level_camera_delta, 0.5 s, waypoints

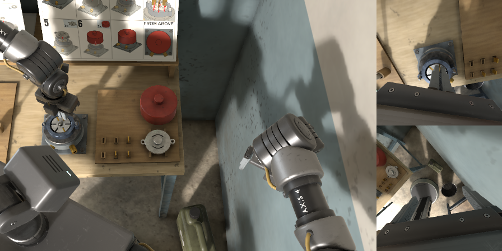R 276 868 291, 0 100 0, 89 0 -45, 110. L -265 1112 548, 0 100 0, 92 0 -39, 3. Camera 1210, 9 90 43, 99 -10 0

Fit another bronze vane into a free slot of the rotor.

R501500500 L501511499500500500497
